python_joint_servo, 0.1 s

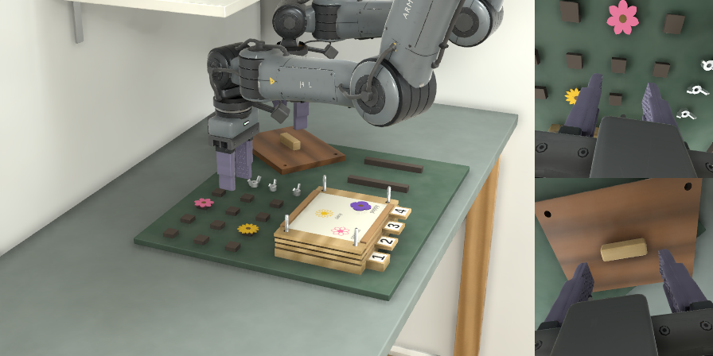R joints 10 1 4 79 -23 -89 -34, 488 -246 90, 0 0 -100, 80 -60 0, 74. L joints 12 -5 -23 74 -1 -87 20, 463 57 82, -1 0 -100, -7 -100 0, 47. Torso joints 741. Base. Camera -207 1351 737, 39 -83 -41, -91 -42 -1
right.servo_j([0.181, 0.018, 0.062, 1.373, -0.403, -1.547, -0.594])
right.gripper.move(0.074)
left.servo_j([0.203, -0.091, -0.408, 1.298, -0.014, -1.526, 0.356])
left.gripper.move(0.047)
torso.move(0.741)
base.move(0.000, 0.000, 0.000)

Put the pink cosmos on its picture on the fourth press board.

right.servo_j([0.180, 0.017, 0.063, 1.372, -0.404, -1.548, -0.595])
left.servo_j([0.333, -0.126, -0.348, 1.092, -0.024, -1.445, 0.332])
